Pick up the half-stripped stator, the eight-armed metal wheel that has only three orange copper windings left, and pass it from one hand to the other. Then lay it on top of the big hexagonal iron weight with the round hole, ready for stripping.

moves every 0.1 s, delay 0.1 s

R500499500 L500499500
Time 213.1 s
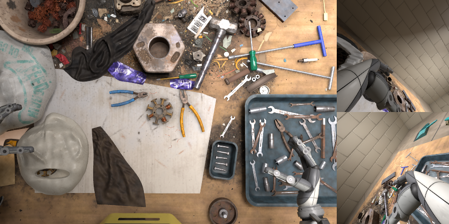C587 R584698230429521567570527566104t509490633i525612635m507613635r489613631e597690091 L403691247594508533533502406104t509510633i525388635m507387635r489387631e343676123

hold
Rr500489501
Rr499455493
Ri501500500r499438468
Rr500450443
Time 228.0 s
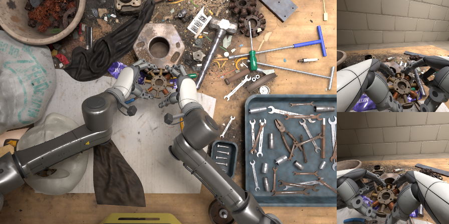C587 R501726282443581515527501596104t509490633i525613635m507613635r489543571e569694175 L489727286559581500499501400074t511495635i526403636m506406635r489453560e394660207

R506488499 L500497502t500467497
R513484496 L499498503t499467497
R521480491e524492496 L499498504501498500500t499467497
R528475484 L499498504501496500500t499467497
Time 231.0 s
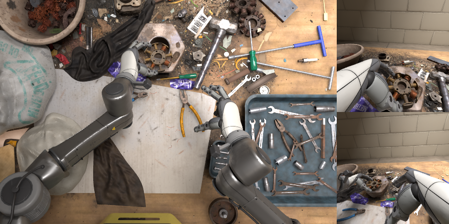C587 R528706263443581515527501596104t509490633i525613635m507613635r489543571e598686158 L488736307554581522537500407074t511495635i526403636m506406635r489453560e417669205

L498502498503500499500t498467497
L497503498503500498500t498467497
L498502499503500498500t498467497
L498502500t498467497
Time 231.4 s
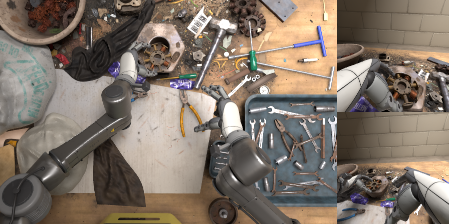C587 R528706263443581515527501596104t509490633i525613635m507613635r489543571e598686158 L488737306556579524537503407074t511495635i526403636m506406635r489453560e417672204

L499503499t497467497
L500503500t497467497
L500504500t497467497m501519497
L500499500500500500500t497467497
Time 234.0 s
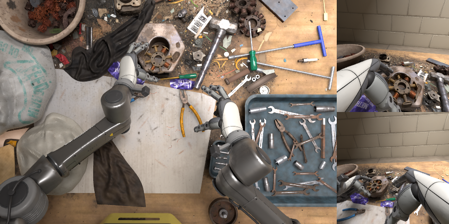C587 R528706263443581515527501596104t509490633i525613635m507613635r489543571e598686158 L487734303556579526537504407104t509510633i526388635m507387635r489456571e410673202

L483470485
L480468477
L479471472
L480474469e459490492
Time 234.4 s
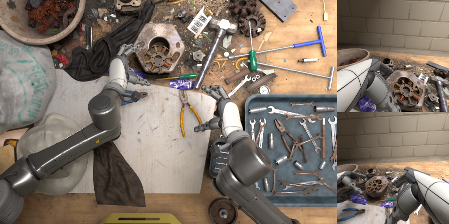C587 R528706263443581515527501596104t509490633i525613635m507613635r489543571e598686158 L481723297556579526537504407104t509510633i526388635m507387635r489456571e397669202

L482478471
L484482475
L488486480
L491489485
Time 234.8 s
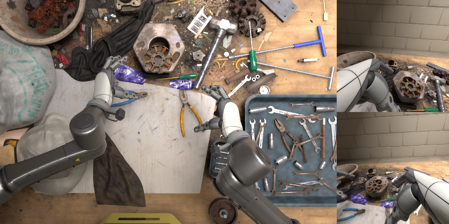C587 R528706263443581515527501596104t509490633i525613635m507613635r489543571e598686158 L472713284556579526537504407104t509510633i526388635m507387635r489456571e380666197

L495493491
L498497496
hold
hold
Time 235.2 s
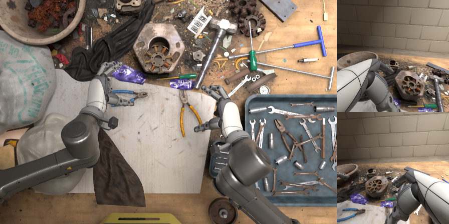C587 R528706263443581515527501596104t509490633i525613635m507613635r489543571e598686158 L470711281556579526537504407104t509510633i526388635m507387635r489456571e377665196

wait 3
L500500500
hold
L501500499
hold
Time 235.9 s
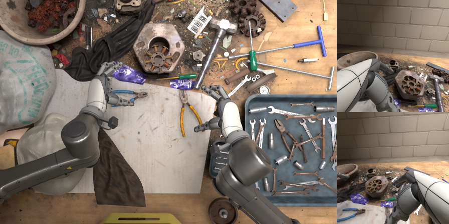C587 R528706263443581515527501596104t509490633i525613635m507613635r489543571e598686158 L471711281556579526537504407104t509510633i526388635m507387635r489456571e378665196

hold
L499499500
hold
hold
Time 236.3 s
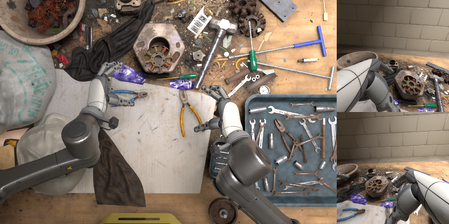C587 R528706263443581515527501596104t509490633i525613635m507613635r489543571e598686158 L470711281556579526537504407104t509510633i526388635m507387635r489456571e378665196

hold
hold
hold
hold
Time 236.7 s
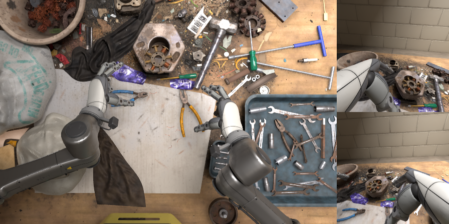C587 R528706263443581515527501596104t509490633i525613635m507613635r489543571e598686158 L470711281556579526537504407104t509510633i526388635m507387635r489456571e378665196

done
